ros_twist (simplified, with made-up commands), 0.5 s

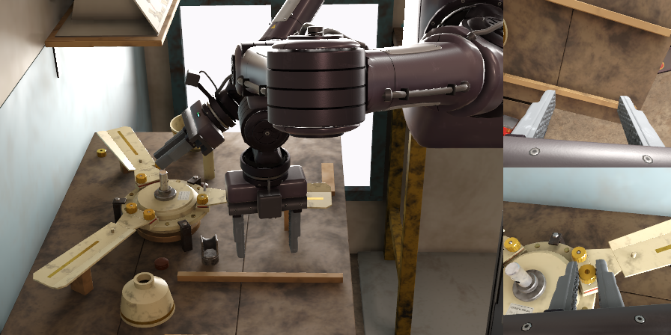R 556 -166 99, 79 21 -58, 26 -97 0, 18. L 346 169 143, 0 -1 -100, -98 -18 0, 67. Base. Camera 290 1168 861, 6 -86 -50, -100 -6 -3

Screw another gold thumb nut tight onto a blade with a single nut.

right_twist: {linear: {x: -0.001, y: 0.000, z: -0.009}, angular: {x: 0.00, y: 0.00, z: 0.00}}
right_gripper: {position: 0.011}
left_twist: {linear: {x: 0.000, y: 0.000, z: 0.000}, angular: {x: 0.00, y: 0.00, z: 0.00}}
left_gripper: {position: 0.067}
cmd_vel: {linear: {x: 0.000, y: 0.000}, angular: {z: 0.000}}
